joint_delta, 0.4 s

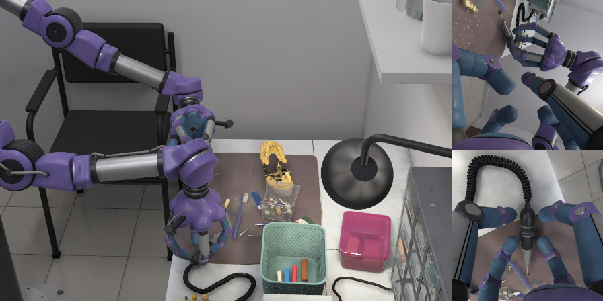R joints 33 23 63 60 -120 -64, 643 -486 34, 0 0 -100, -8 100 0, 51, tips 0 -35 179, 36 0 179, 0 36 179, -35 0 179. L joints 52 -18 14 96 -82 154, 674 -237 129, -2 -97 -22, 86 -13 50, 14, tips 0 0 179, 34 0 132, 0 -34 132, -34 0 132. Camera 533 -1718 1186, 12 81 -57, 99 -16 -2

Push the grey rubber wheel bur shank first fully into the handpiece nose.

R498496481476533477501t500500500i500500500m500500500r500500500 L499500502500500501501t500500499i500500500m500500500r500500501
